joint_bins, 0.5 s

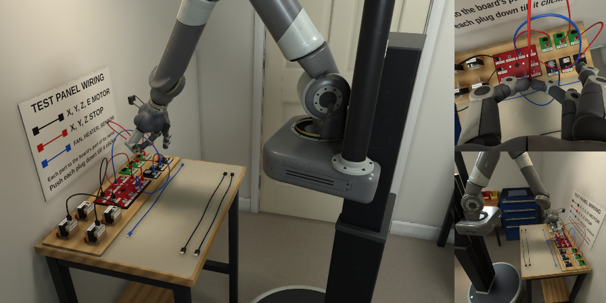R joints -26 28 -15 124 -131 -2 -120, 612 102 167, 47 2 -88, -5 -100 -5, 0, tips 0 -13 158, 30 95 176, 0 10 160, -30 95 176. Torso joints 844. Base. Camera -155 898 694, 43 -78 -45, -88 -48 -1

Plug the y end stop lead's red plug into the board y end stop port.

207 146 213 130 51 201 109 0 128 128 128 128 128 128 128 128 128 128 128 128 128 128 128 128
